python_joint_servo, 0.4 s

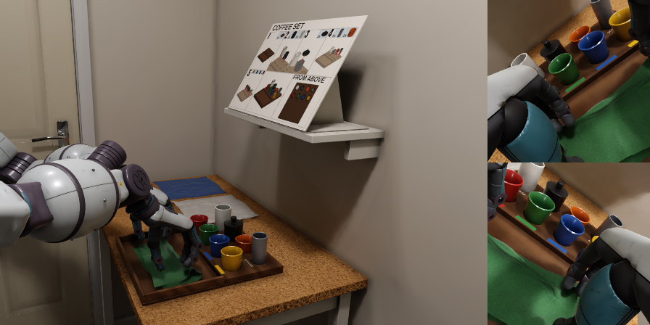R joints 23 69 -32 117 33 -54 50, 575 -401 61, 1 0 -100, 100 -4 1, 43, tips 22 27 153, 30 90 155, 6 90 155. L joints 48 4 -61 99 3 -88 52, 595 -219 60, 1 0 -100, -98 20 -1, 44, tips 21 -26 153, 30 -90 155, 6 -91 155. Torso joints 537. Base. Camera 190 -1264 570, 55 80 -26, 83 -56 4
right.servo_j([0.402, 1.204, -0.556, 2.039, 0.575, -0.938, 0.875])
right.gripper.move(0.043)
right.move_thumb(0.022, 0.027, 0.153)
right.move_index(0.030, 0.090, 0.155)
right.move_middle(0.006, 0.090, 0.155)
left.servo_j([0.831, 0.072, -1.070, 1.724, 0.046, -1.528, 0.912])
left.gripper.move(0.044)
left.move_thumb(0.021, -0.026, 0.153)
left.move_index(0.030, -0.090, 0.155)
left.move_middle(0.006, -0.091, 0.155)
torso.move(0.537)
base.move(0.000, 0.000, 0.000)

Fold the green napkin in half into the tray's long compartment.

right.servo_j([0.384, 1.178, -0.566, 2.009, 0.541, -0.913, 0.874])
right.gripper.move(0.044)
right.move_thumb(0.022, 0.026, 0.153)
right.move_middle(0.006, 0.091, 0.155)
left.servo_j([0.810, 0.075, -1.079, 1.696, 0.028, -1.487, 0.919])
left.gripper.move(0.045)
left.move_thumb(0.021, -0.025, 0.153)
left.move_middle(0.006, -0.090, 0.154)
